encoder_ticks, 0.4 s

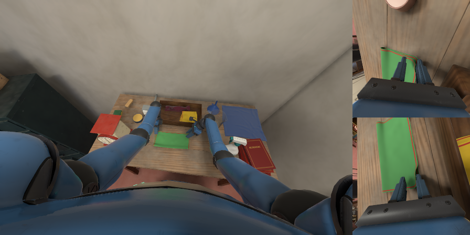R joints -6 24 53 37 -88 96, 514 -38 30, -21 58 -79, 97 0 -26, 28. L joints 0 34 41 0 -100 -90, 516 215 28, -43 0 -90, 90 0 -43, 28. Torso joints 825. Base. Camera 101 8 879, 55 7 -83, 12 -99 0
1981,2325,2648,2464,1042,3139,28,2047,2434,2515,2046,908,1025,28,825,0,0,2048

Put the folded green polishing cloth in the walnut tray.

1992,2264,2833,2423,982,3153,28,2044,2346,2758,2055,831,1075,60,825,0,0,2048
